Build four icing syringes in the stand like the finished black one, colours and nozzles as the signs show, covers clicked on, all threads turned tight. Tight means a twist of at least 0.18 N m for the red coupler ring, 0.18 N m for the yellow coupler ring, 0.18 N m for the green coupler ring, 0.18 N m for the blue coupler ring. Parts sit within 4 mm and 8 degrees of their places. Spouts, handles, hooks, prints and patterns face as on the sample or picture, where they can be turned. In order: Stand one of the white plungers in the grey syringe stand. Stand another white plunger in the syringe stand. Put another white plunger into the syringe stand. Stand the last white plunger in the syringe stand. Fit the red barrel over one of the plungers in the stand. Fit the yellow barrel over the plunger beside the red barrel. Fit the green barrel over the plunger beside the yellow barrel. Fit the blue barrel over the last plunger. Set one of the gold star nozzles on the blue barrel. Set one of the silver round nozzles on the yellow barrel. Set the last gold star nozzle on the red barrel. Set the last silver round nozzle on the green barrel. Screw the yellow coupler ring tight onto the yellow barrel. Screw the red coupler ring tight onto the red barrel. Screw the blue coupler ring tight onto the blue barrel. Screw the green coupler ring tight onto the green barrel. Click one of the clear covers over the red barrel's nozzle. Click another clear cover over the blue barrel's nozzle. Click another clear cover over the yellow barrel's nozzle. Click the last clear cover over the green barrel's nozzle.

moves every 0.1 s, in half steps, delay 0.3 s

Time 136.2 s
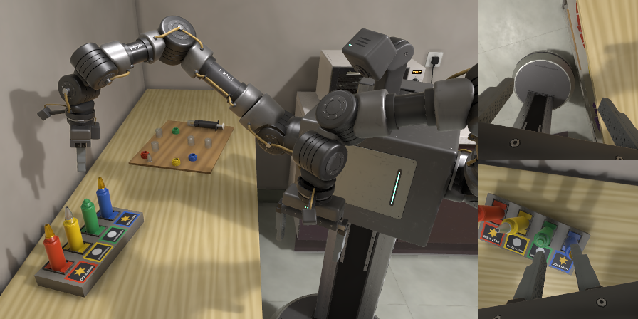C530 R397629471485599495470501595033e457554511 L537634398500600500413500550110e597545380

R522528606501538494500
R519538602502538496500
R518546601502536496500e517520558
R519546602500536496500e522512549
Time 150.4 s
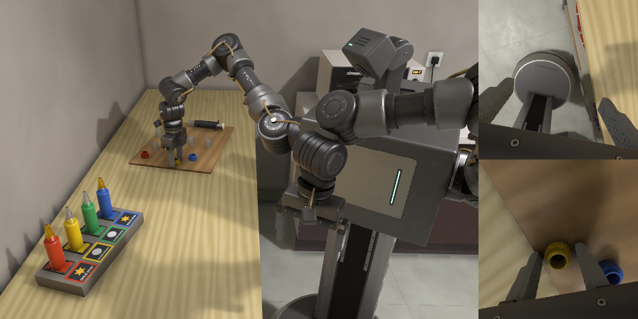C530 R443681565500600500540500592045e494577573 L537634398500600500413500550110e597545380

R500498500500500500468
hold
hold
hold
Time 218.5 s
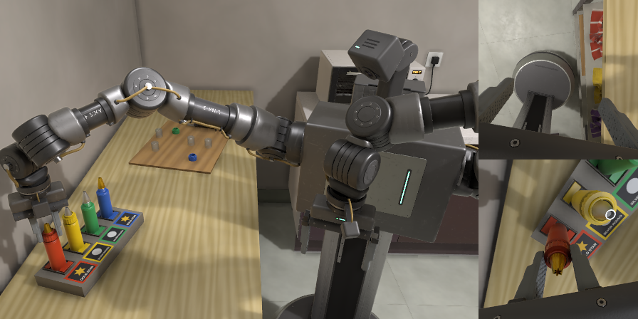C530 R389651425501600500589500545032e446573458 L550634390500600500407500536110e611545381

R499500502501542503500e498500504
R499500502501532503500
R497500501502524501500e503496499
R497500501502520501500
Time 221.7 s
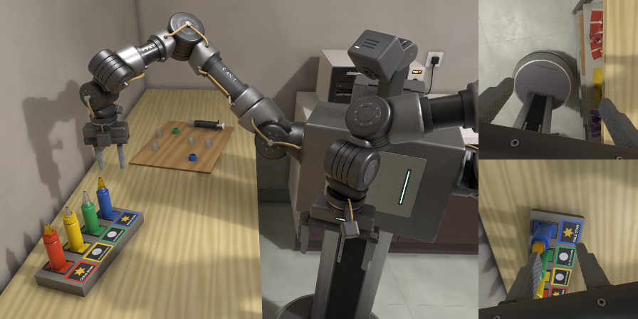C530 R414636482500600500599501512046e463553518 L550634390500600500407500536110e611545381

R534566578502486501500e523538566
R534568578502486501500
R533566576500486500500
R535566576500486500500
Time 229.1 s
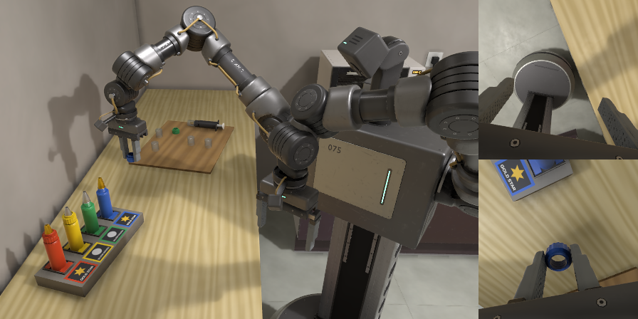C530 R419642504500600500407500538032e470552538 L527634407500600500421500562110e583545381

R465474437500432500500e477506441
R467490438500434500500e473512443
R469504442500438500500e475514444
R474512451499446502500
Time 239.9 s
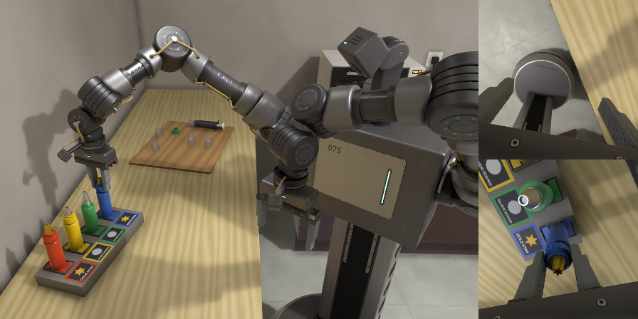C530 R404651477500600500413501549032e454561512 L527634407500600500421500562110e583545380

R500500500500612500500
R500500500500610500500
R500500500502610501500
R500500500503610499500e496508500
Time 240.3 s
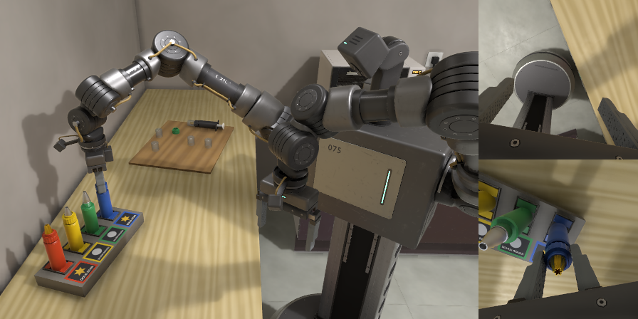C530 R404651477500600499474501597032e452565515 L527634407500600500421500562110e583545380

R498500499500612500500e499500497
R500500500500612500500
R500500500500610500500e500500500
R500500500500610500500
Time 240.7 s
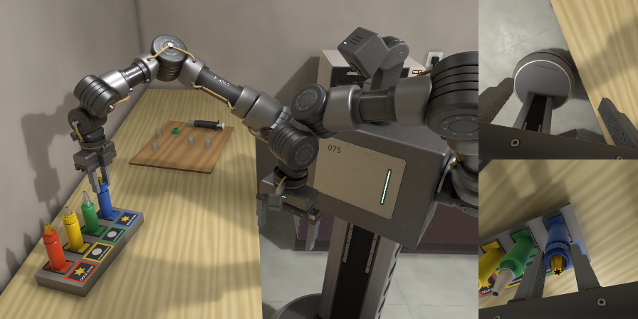C530 R404651477500600500551500586032e451568516 L527634407500600500421500562110e583545380

R500500500500610500500e501498498
R500500500500612500500
R500500500500612500500e499498497
R500500500500612500500
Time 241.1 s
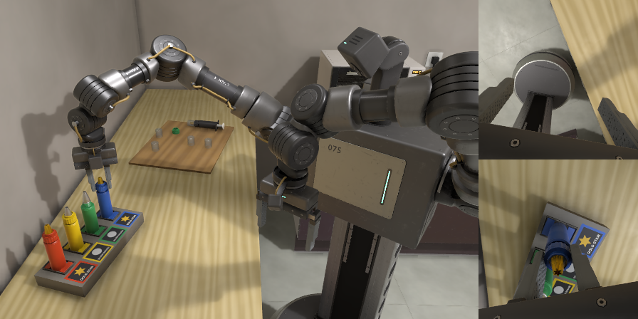C530 R404651477500600499597500524032e451568517 L527634407500600500421500562110e583545380

R500500500500610500500e501496498
R500500500500610500500
R500498500500604500500e500500500
R500498500500566500500
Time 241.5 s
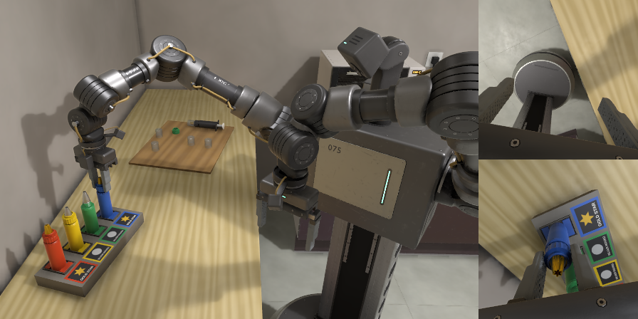C530 R404651477500600499585500447032e451568517 L527634407500600500421500562110e583545380

R500498500500526500500
hold
hold
R500500500500500500511
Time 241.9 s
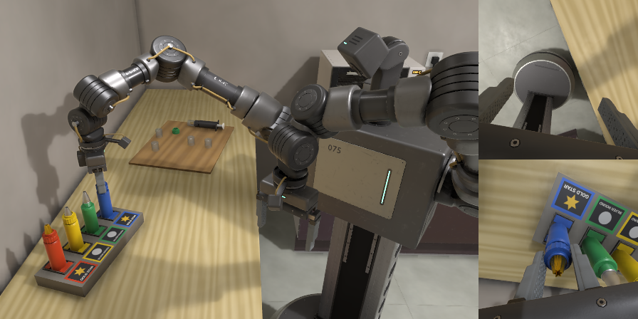C530 R404651477500600499534499406032e451568517 L527634407500600500421500562110e583545380

hold
hold
hold
hold
hold
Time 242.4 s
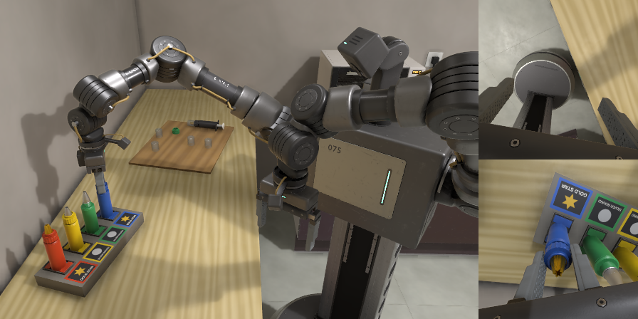C530 R404652477500600499531499405033e451568517 L527634407500600500421500562110e583545380

R500498500500456500500
R500498500500412500500
R501498498499390502500
R503500499499390502500
R502500501500388500500
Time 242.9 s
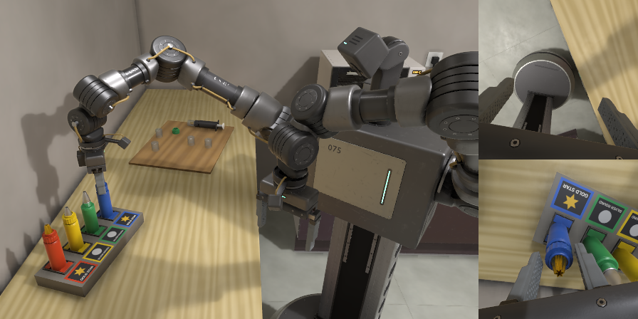C530 R404651477500600499541499409043e451568516 L527634407500600500421500562110e583545380

R500500500500390500500
R498500499499388502500
R501500498499388502500
R502498501499388502500
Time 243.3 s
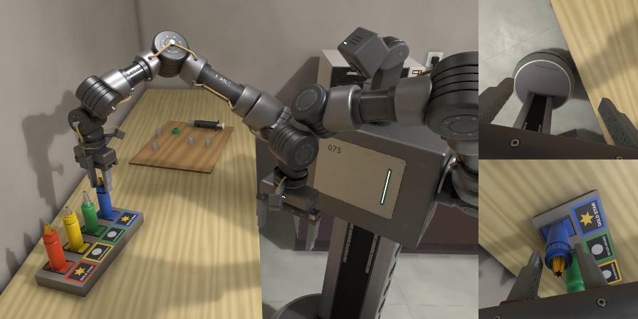C530 R404651477500600499594499465043e453564514 L527634407500600500421500562110e583545380

R502498501500390500500
R500498500500390500500
R500500500499390502500
R500500500499390502500e505492496
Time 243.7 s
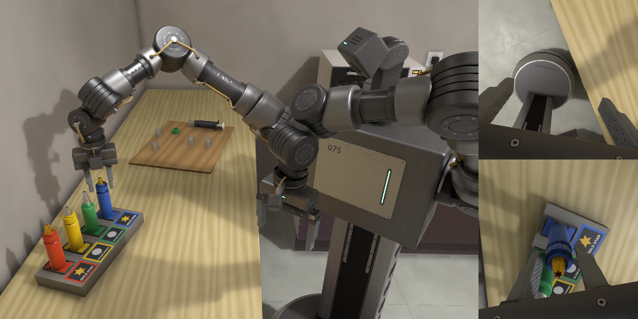C530 R404652477500600499590500543043e455560512 L527634407500600500421500562110e583545380

R502500501499390502500e501498498
R500500500500388500500e500502500
R500500500500388500500e499502502
R500498500499390502500e500498500
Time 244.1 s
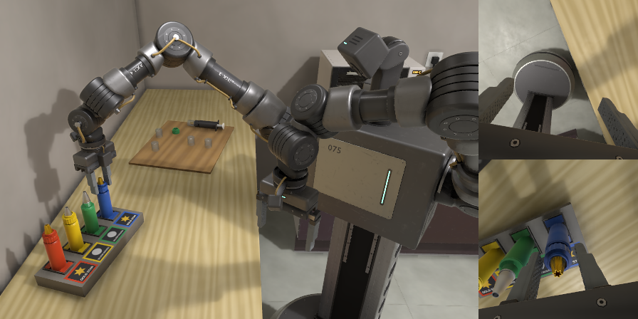C530 R404651477500600499533501595043e457557509 L527634407500600500421500562110e583545380

R501498498499390502500e502498501
R501498498499390502500e499502502
R500500500500390500500e501500498
R500500500500388500500e501498498
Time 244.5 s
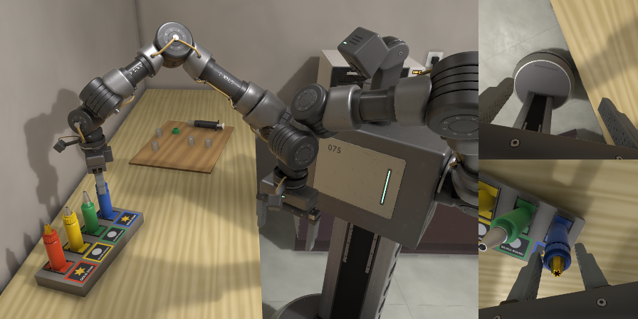C530 R404651477500600499455501589043e457557509 L527634407500600500421500562110e583545380

R500500500499388502500e499500502
R502500501499388502500e500498500
R502500501500398500500e500500500
R500498500500434500500
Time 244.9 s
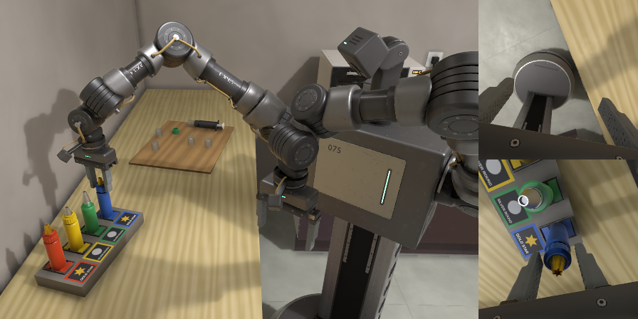C530 R404651477500600500405500530043e457557508 L527634407500600500421500562110e583545380

hold
hold
R502500501500500500460
R502500501500500500460
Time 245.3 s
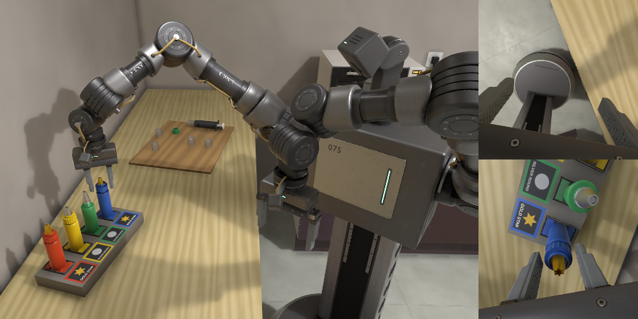C530 R404651477500600499407500464043e457556508 L527634407500600500421500562110e583545380

R500500500500500500460
R500500500500500500467
hold
hold
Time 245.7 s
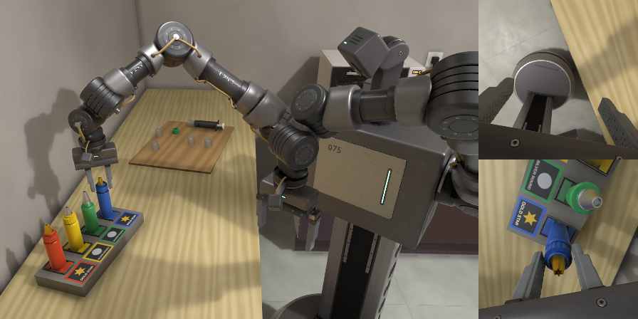C530 R404651477500600499408500462033e457556508 L527634407500600500421500562110e583545380

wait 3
R500500500500546500500
R500500500500590500500
R500500500500608500500e485524520
R500500500500610500500
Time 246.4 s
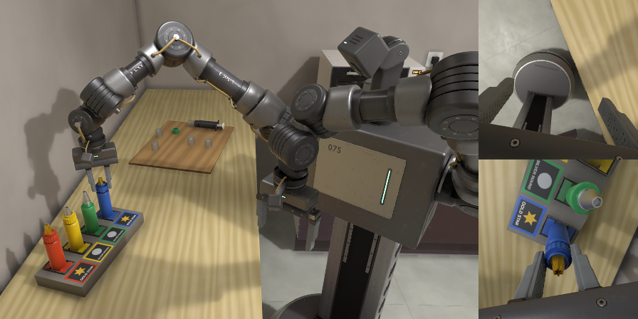C530 R404651477500600499406500465032e457556508 L527634407500600500421500562110e583545380

R500500500500610500500
R500500500500610500500
R500500500501610498500
R500500500501612498500
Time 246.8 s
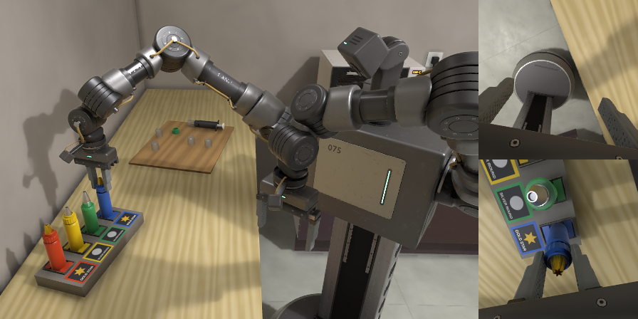C530 R404651477500600499408500540032e455560512 L527634407500600500421500562110e583545380

R500500500500612500500
R500500500502610501500
R500500500500612500500
R500500500500612500500
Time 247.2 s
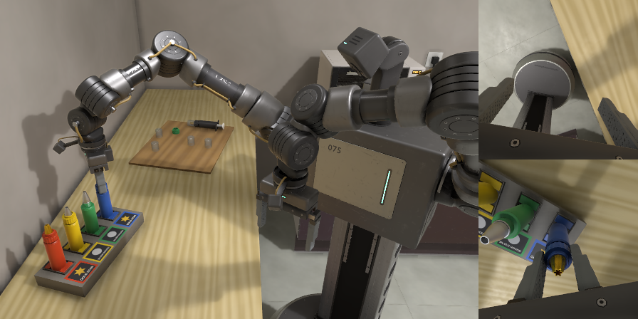C530 R404651477500600499464501593032e453564515 L527634407500600500421500562110e583545380

R500500500501610498500
R500500500501612498500e499500497
R500500500500610500500e502494496
R500500500500612500500e502494496
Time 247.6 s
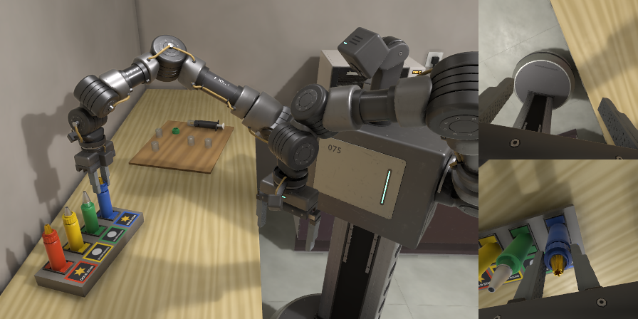C530 R404651477500600499542501591032e451568517 L527634407500600500421500562110e583545380

R500500500500612500500
R500500500500610500500e500500500
R500500500500610500500
R500500500500612500500e501498498
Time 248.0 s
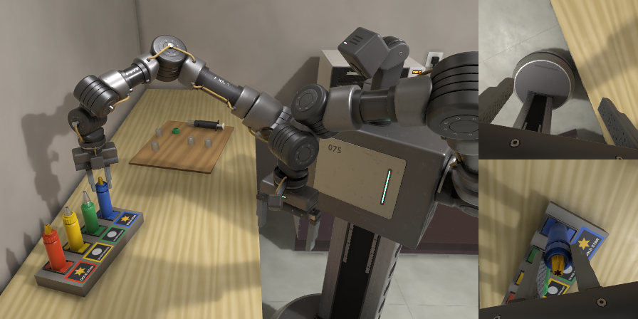C530 R404651477500600499594500533032e451568516 L527634407500600500421500562110e583545380

R500500500500610500500
R500500500500610500500e500498500
R500500500500612500500
R500500500500604500500e501496498
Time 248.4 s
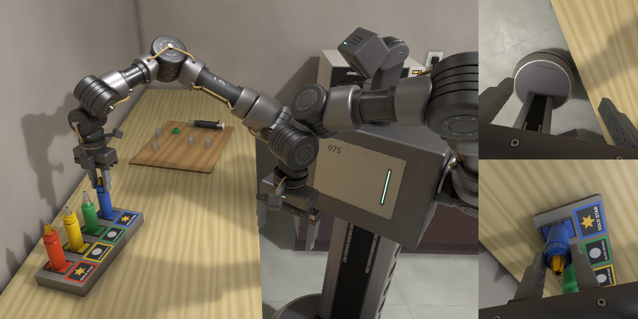C530 R404652477500600499590500456032e451568517 L527634407500600500421500562110e583545381

R500500500500566500500
hold
hold
R500500500500500500500
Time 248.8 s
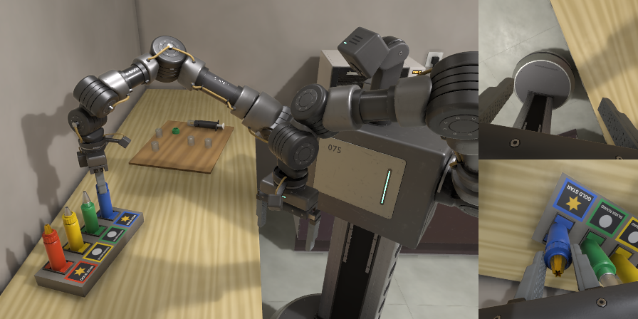C530 R404652477500600499536499407032e450568517 L527634407500600500421500562110e583545380

hold
R500500500500500500511
hold
hold
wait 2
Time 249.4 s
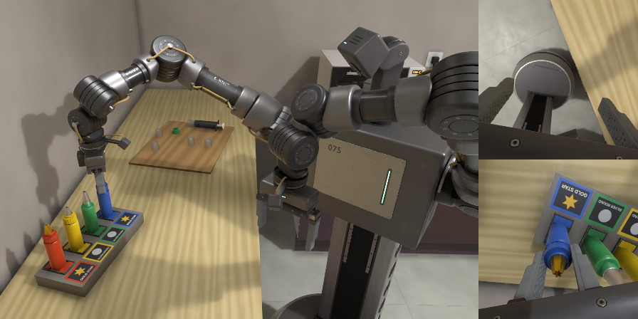C530 R404652477500600499531499405032e451568517 L527634407500600500421500562110e583545380

hold
R501498498500456500500
R500498500499412502500
R500500500499392502500
R502500501500390500500
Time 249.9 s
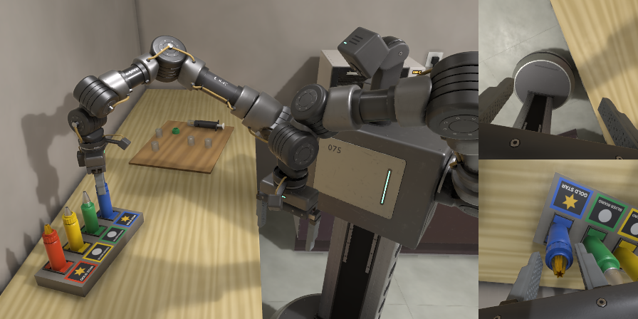C530 R404652477500600499534499406043e451568517 L527634407500600500421500562110e583545380

R500498500502388501500
R500498500499388502500
R500500500499388502500
R502500501500390500500
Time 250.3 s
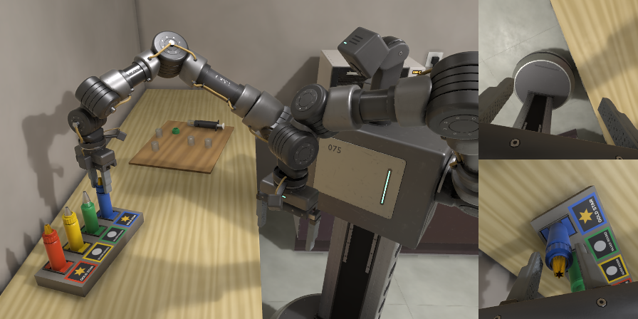C530 R404652477501600499590499456043e452565515 L527634407500600500421500562110e583545380

R500500500500390500500
R501498498500388500500
R501498498499390502500
R502498501499388502500e510486489
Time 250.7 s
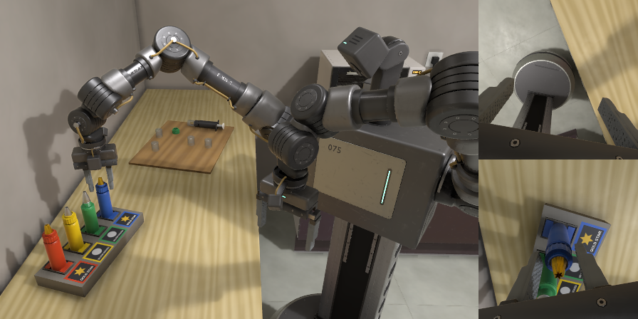C530 R404652477500600500594500534043e454561512 L527634407500600500421500562110e583545380

R502500501499390502500e504494497
R500500500499390502500e501498498
R498500499500390500500e500500500
R500500500500388500500e500502500
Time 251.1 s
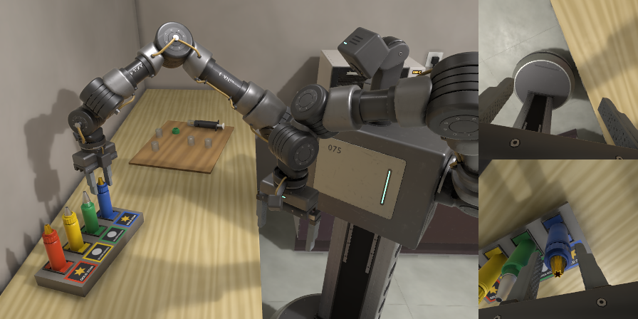C530 R404652477500600500542500591043e457557509 L527634407500600500421500562110e583545380

R500500500499388502500e500500500
R502500501499390502500e500498500
R502498501500390500500e500500500
R500500500500390500500e500500500
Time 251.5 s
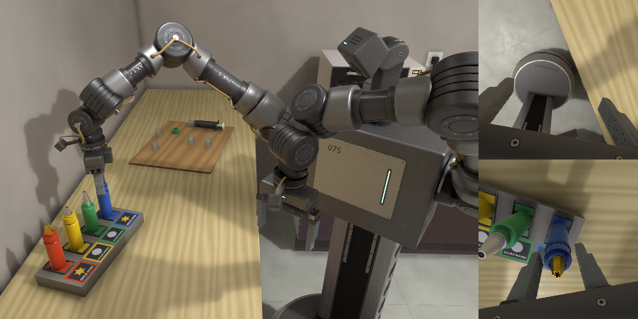C530 R404652477500600499464501593043e457557508 L527634407500600500421500562110e583545380

R500500500499390502500e500500500
R500500500499390502500e498502504
R500498500500390500500e500500500
R500498500500396500500e499500497
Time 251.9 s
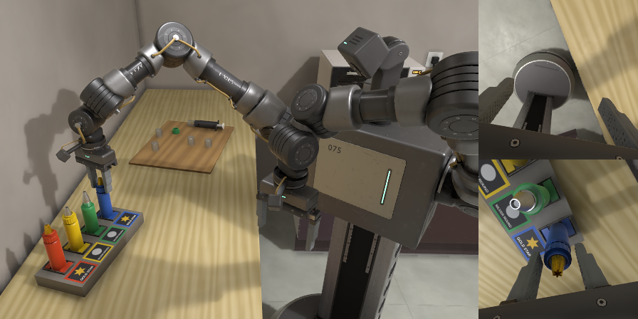C530 R404652477500600499408500539043e457557508 L527634407500600500421500562110e583545380

R501500498500434500500
R500500500500474500500
hold
R502500501500500500460
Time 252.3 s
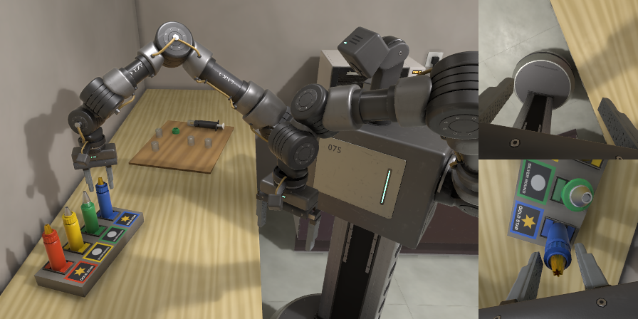C530 R404652477500600499406500467043e457557508 L527634407500600500421500562110e583545380

R502500501500500500460
R500500500500500500460
R500500500500502500462
hold
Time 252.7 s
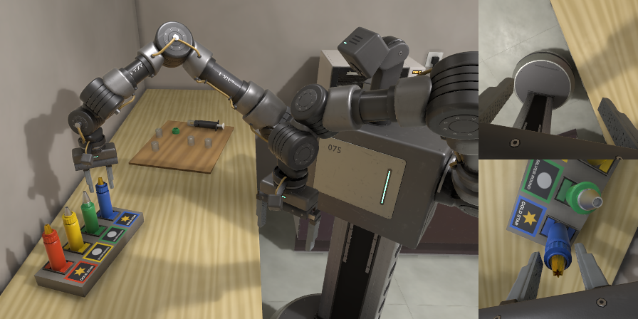C530 R404652477500600500408500462043e457557508 L527634407500600500421500562110e583545380

hold
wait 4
R500500500500544500500
R500500500500588500500
R500500500500610500500
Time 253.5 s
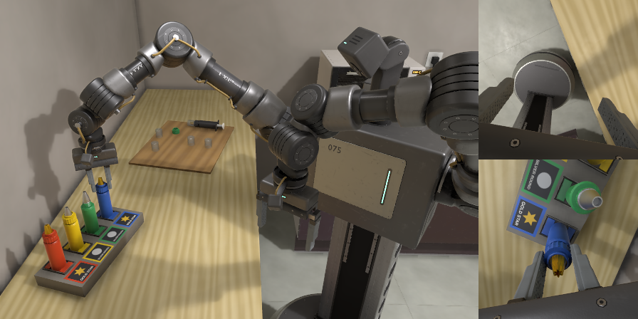C530 R404652477500600500407500462032e457557508 L527634407500600500421500562110e583545380

R500500500500612500500
R500500500500612500500
R498500499500612500500
R498500499500612500500e486526518
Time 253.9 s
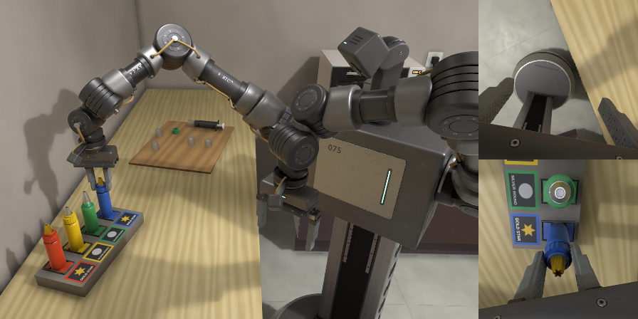C530 R404652477501600500401501512032e455559511 L527634407500600500421500562110e583545380

R500500500502610501500
R500500500502612501500
R500500500500612500500
R500500500500610500500
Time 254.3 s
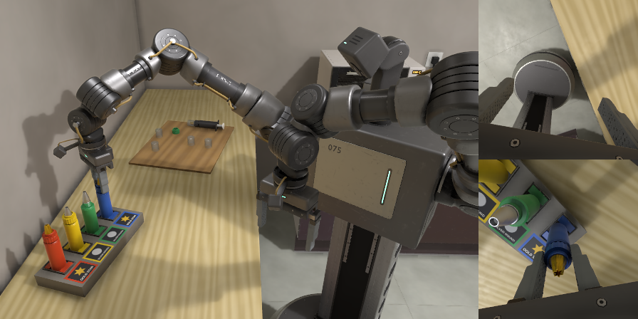C530 R404652477501600499440501580032e453563514 L527634407500600500421500562110e583545380

R500500500500610500500e495510504
R500500500500612500500
R500500500500614500500e498500499
R500500500501614498500
